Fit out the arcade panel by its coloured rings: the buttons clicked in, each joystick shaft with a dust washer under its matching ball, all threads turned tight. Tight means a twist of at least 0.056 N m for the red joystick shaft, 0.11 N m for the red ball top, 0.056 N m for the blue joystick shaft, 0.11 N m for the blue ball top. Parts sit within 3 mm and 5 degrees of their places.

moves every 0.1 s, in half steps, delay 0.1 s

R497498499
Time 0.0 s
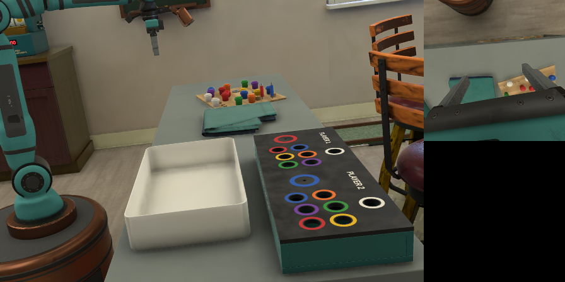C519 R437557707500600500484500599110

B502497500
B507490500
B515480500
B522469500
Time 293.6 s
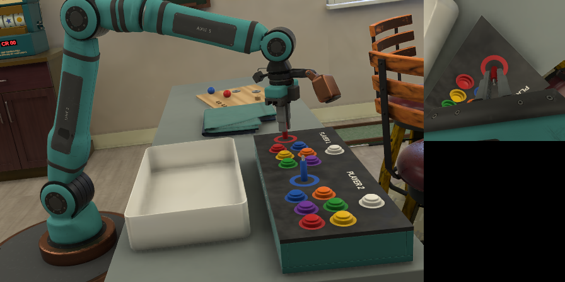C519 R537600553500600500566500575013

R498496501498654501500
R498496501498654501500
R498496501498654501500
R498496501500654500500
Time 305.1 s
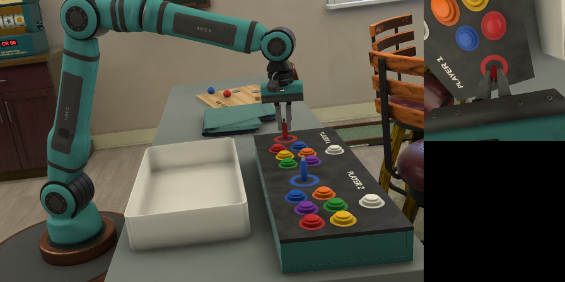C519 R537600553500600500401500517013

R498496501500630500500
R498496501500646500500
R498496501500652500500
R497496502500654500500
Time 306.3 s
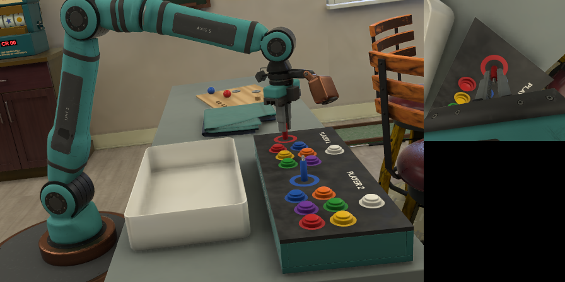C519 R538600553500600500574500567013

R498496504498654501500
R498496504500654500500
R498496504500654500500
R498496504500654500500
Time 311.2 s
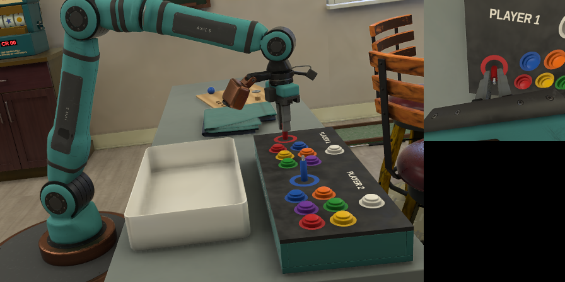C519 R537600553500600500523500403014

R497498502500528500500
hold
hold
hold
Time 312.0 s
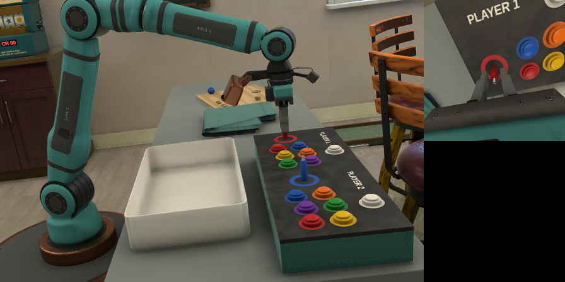C519 R537600553499600500495500400025

R498492501
R498468501
R499436503
R499398506
R498374516500496500523
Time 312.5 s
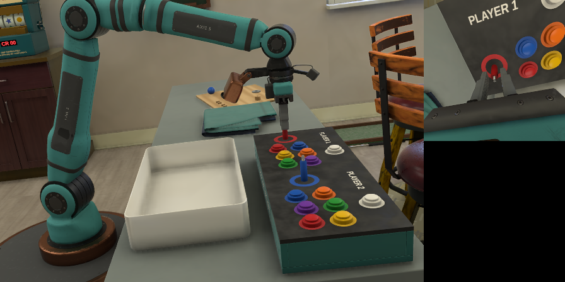C519 R537597553499600500494500400025

R497388554500484500500
R497418598500468500500
R498456635500456500500
R499478651500450500500
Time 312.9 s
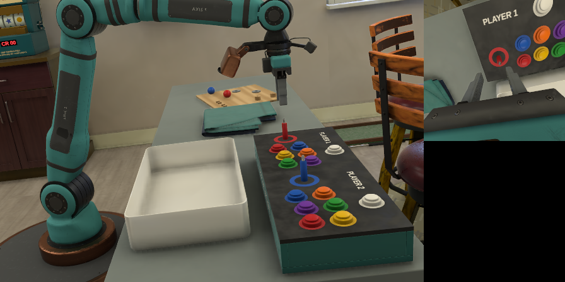C519 R537580559499600500501500400048

R497492657500448500500
R499496659502448499500
R497496660502448499500
R498496661502448499500
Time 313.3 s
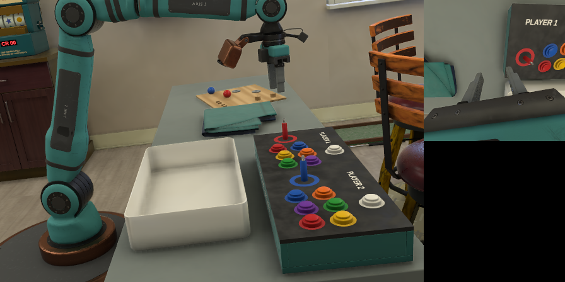C519 R537578582499600499528500404048

R498498661502446499500
R498498661500446500500
R499498659500448500500
R499498659500448500500
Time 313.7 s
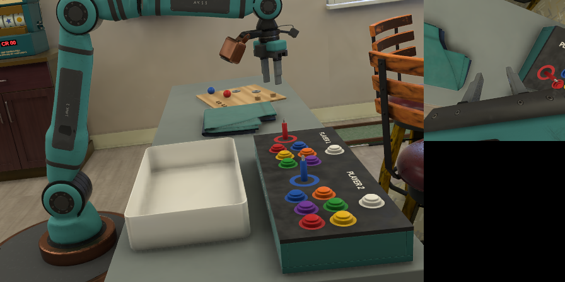C519 R537578607500600500554500416048

R499498659502448499500
R497498660503448501500
R497496660503448501500
R497498660503448501500
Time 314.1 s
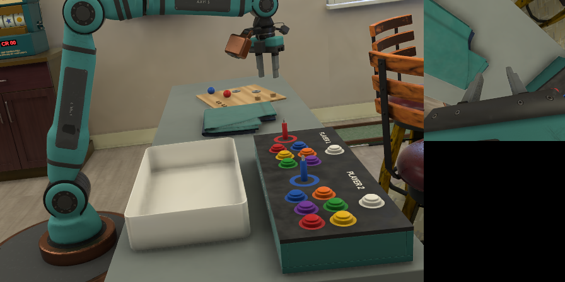C519 R537578632500600499575500434048

R499498659502448499500
R499498659502448499500
R499498659502448499500
R499496659502448499500
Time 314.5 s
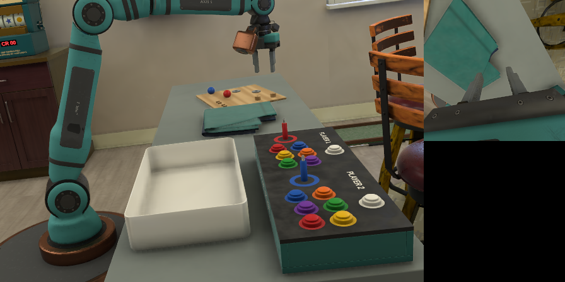C519 R537578657500600500591500458048

R497498657500448500500
R497496657500448500500
R497498657501448502500
R499498656503448501500
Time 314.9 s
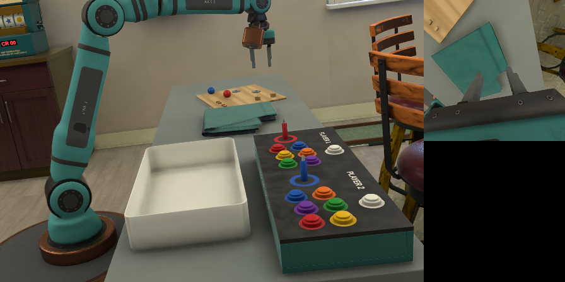C519 R537578682500600499599500485048

R499498656503448501500
R499498656502448499500
R497500657502448499500
R497504657502448499500
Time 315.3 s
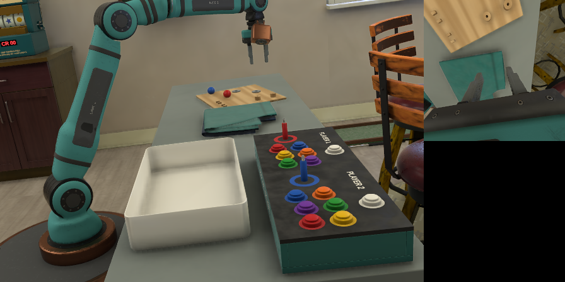C519 R536578706499600499599501514048

R497510657503448501500
R499514656503448501500
R498524654503448501500
R499534651500448500500
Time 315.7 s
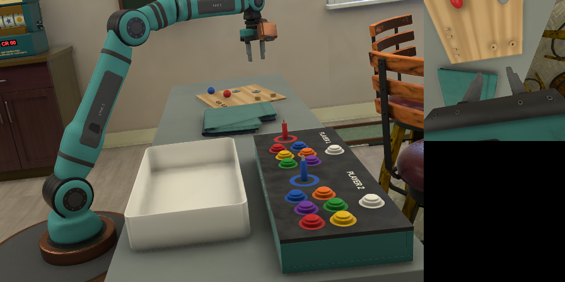C519 R536579731500600500591501541048

R497550645502448499500
R498564640502448499500
R498584625502448499500
R498600611502448499500
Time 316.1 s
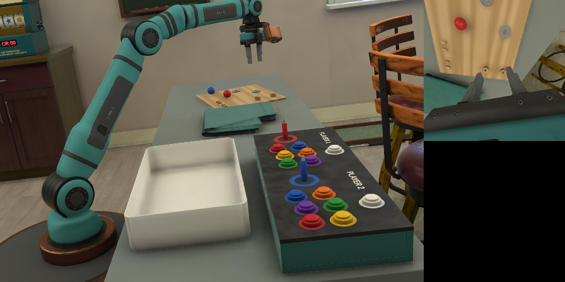C519 R536586755500600499576501565048

R498620588500448500500
R498628566501448502500
R497618540501448502500
R499596520503450501500
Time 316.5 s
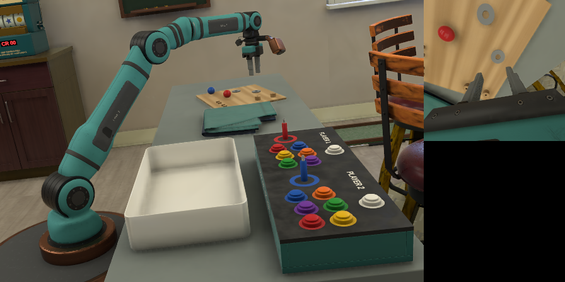C519 R536604770500600499555501584048

R499562506502464499500
hold
hold
hold
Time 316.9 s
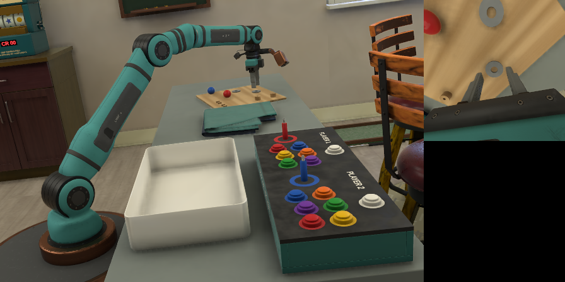C519 R536617773499600500535501594048

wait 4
R499496496
hold
hold
R499508496
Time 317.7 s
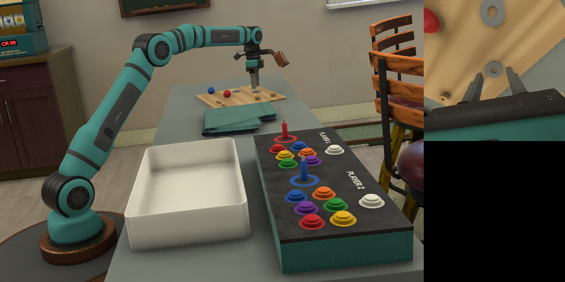C519 R536617773500600500534500594048

R499520496
R498528497
R498526497
R499516498
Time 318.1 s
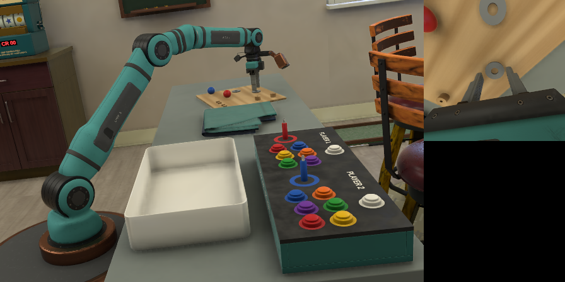C519 R536620773500600500534500594048

R499506498
hold
R499498498500500500496
hold
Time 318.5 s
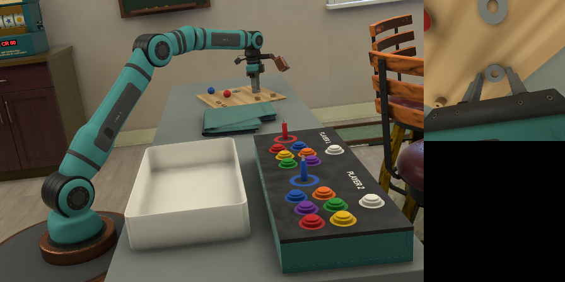C519 R536622773500600500534500594048

R499496498500500500496
hold
R499496498502500499496
hold
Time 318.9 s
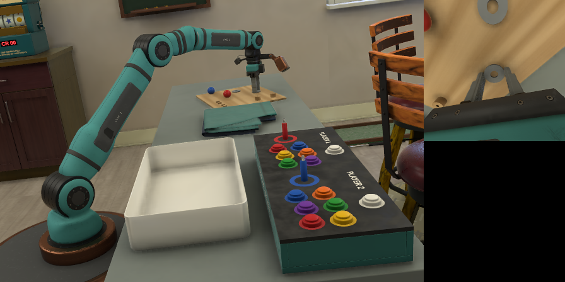C519 R536622773500600500534501594041

R498490497
R498468497500500500500
R498436494
R498398482500498500500
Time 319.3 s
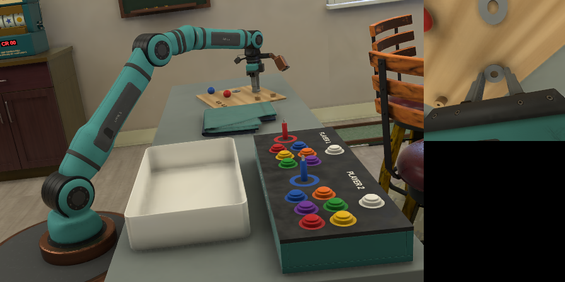C519 R536620773500600500534500594041

R499372465
R497366437
R498372413500498500500
R497390390500496500500
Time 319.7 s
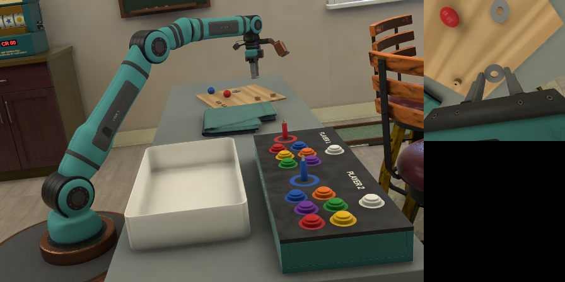C519 R536602767500600500533500594041

R498408372
R498428358
R498444351500498500500
R498460344500498500500
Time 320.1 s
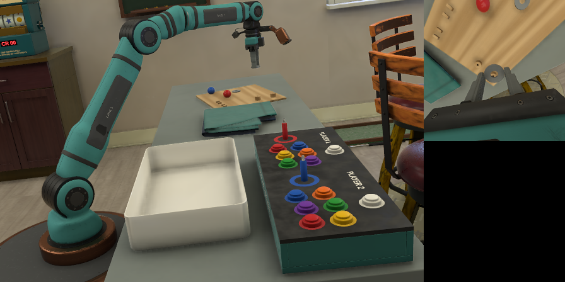C519 R536589748500600500532500595041

R497472342498496501500
R498480339
R499486341
R498492339499498498500
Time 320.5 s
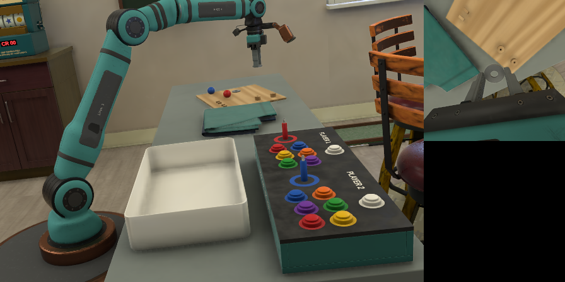C519 R536585727499600500530500595041

R496494340499496498500
R498496339
R498496339500496500500
R498496339
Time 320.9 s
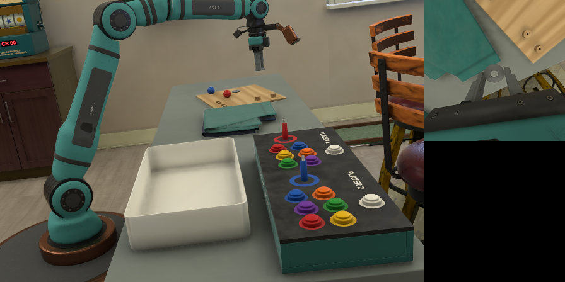C519 R537584699500600500529500596041

R498496339500498500500
R498496339
R498496339499496498500
R499498341
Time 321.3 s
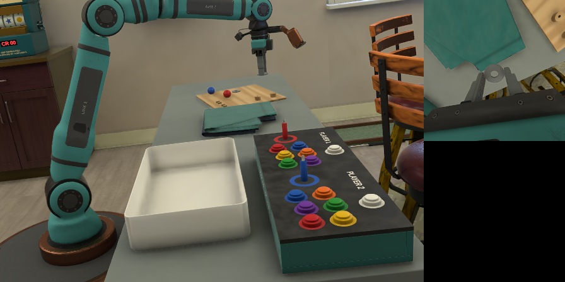C519 R537584674499600501528500596041

R498498339
R496496340498498501500
R496498340498498501500
R497496342498496501500
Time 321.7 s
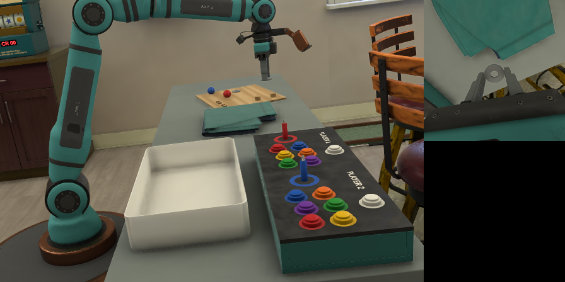C519 R537584649500600501526499597041

R499498341
R499496341
R499498341499498498500
R497496342499496498500
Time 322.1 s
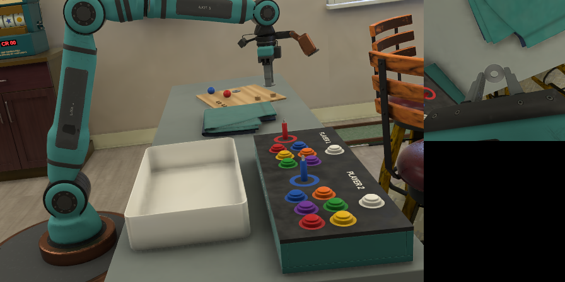C519 R537584628499600500524500597041

R497496342
R497498342
R499498341498498501500
R499498341498498501500
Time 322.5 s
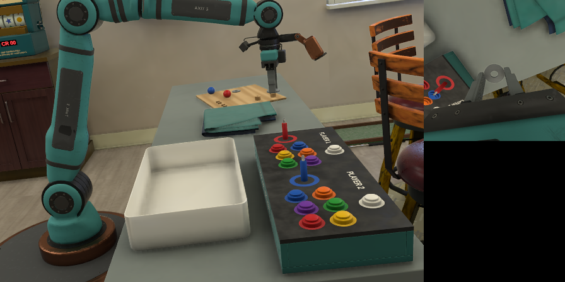C519 R537584600500600501523499597041

R499498341498496501500
R497498342
R497500342
R497510346499498498500
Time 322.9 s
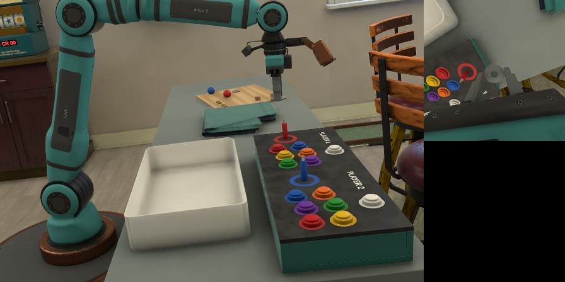C519 R538584578499600501521500598041

R497524356
R497544397499496498500
R497556440
R497546478
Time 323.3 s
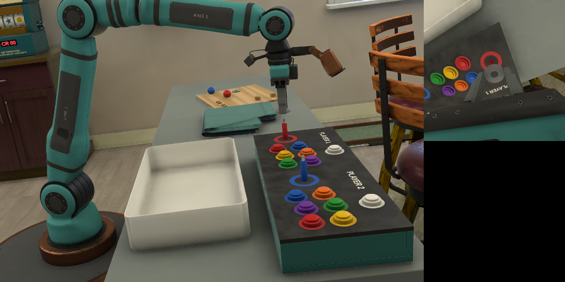C519 R538588554500600501520499598041

R497526495498498501500
R497508499
hold
hold
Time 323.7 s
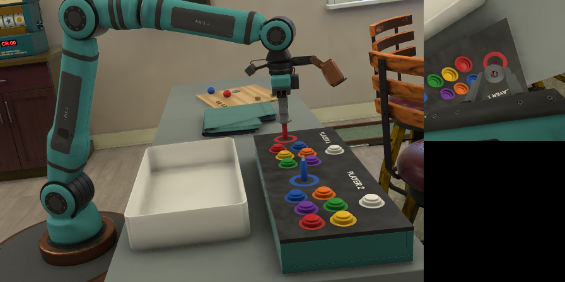C519 R538593552500600500519500598041

hold
hold
hold
R498498504
R497498507
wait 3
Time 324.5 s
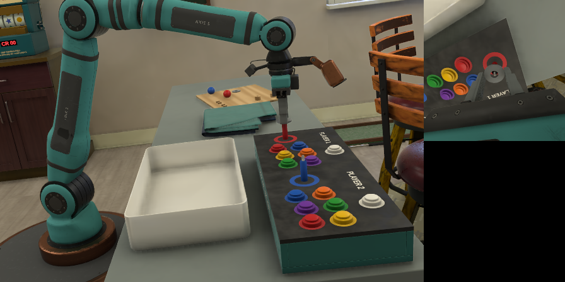C519 R537594552499600500519500598041

hold
R498500501
R498504501
R498508501
R498512501
hold
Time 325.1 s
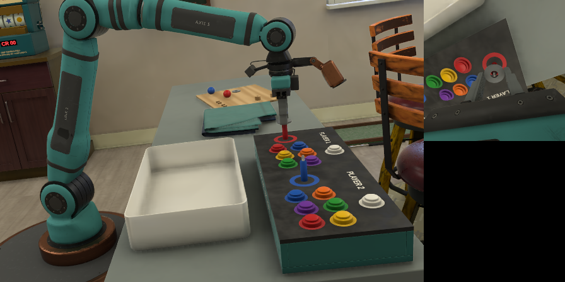C519 R537594553499600500519500598041

hold
hold
hold
R498512501
R498528501
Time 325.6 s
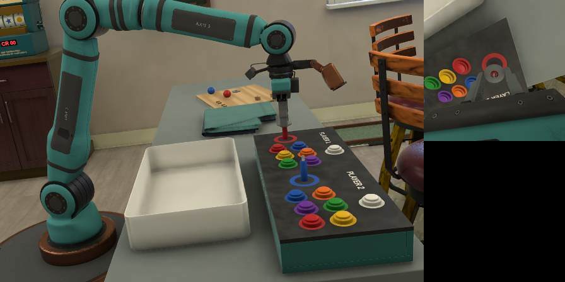C519 R537596553499600500519500598041

R498548501
R498554501
R497548502
R497532502
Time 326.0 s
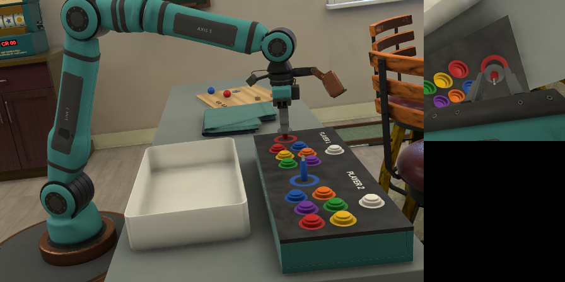C519 R538602553499600500519500598041

R497516502
hold
hold
hold
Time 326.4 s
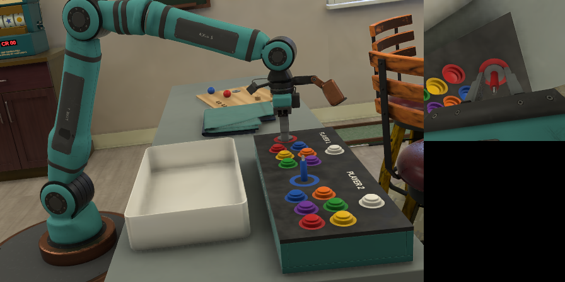C519 R537606553499600500519500598041

hold
R498498501500500500510
R498498501500500500508
hold
hold
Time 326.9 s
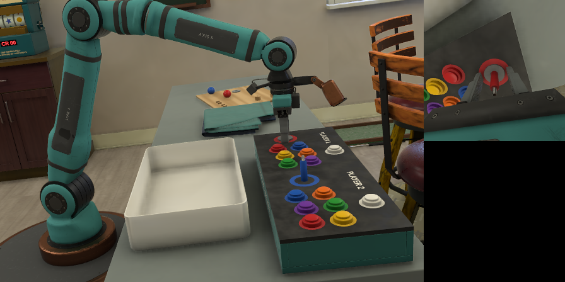C519 R537607553499600500519500598050

R498480501
R498454501
R498420508
R498390518
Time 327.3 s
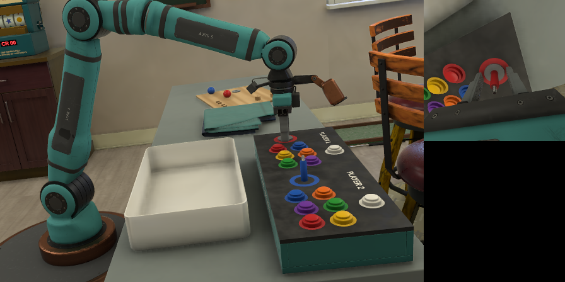C519 R537605553499600500519500598049

R495390547
R490416588
R487450623
R485476646
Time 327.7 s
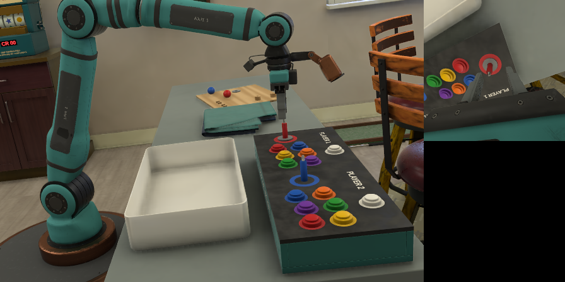C519 R537591556499600500519500598049

R484490654
R483496657
R483496657
R483496657
